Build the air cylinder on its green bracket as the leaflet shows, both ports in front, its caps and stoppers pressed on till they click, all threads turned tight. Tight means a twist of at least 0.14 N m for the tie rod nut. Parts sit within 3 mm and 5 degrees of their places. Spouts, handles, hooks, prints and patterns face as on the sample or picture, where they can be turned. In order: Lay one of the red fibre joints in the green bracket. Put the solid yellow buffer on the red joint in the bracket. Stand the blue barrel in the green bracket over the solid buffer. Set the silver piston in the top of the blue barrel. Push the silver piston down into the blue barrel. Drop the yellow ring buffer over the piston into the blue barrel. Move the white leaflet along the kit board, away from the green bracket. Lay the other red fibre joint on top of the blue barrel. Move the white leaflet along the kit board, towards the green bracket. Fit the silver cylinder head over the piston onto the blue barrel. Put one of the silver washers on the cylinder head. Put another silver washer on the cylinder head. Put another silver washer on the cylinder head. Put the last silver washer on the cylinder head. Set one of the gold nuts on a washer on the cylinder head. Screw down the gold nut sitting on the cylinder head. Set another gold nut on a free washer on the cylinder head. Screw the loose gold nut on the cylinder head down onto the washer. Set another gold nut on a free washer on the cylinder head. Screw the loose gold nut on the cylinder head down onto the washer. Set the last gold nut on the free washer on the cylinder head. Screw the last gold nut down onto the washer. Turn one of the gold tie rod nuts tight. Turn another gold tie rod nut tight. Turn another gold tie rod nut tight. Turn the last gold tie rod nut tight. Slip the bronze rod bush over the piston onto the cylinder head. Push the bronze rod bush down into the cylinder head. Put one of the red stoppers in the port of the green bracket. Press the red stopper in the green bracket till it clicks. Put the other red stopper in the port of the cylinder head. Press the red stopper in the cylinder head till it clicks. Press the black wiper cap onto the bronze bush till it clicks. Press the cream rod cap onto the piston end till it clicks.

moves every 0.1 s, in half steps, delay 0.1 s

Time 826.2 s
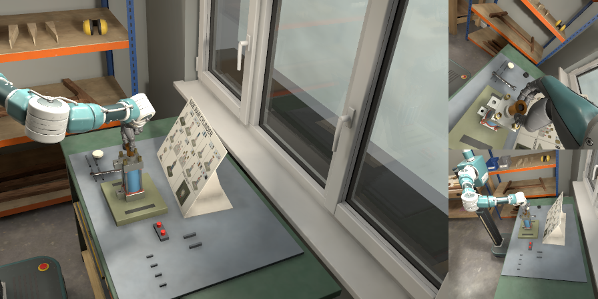C534 R432719574500600501458499591023t515526624i524565625m506564625r490543556l478542551e398648493

R496508501
R496510501
R498498501i499493498m500496499
hold
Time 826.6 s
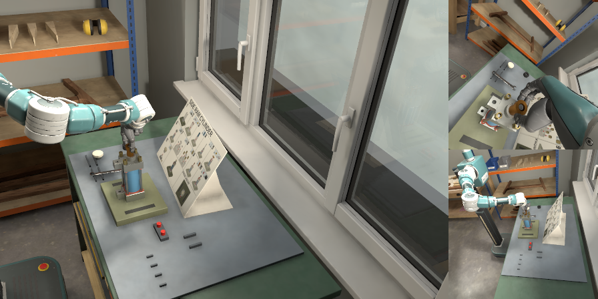C534 R432720574500600501458499591023t515526624i524564625m506564625r490543556l478542551e398648493

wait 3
R496498501
hold
R496496501501500497500
R496494499503500497500
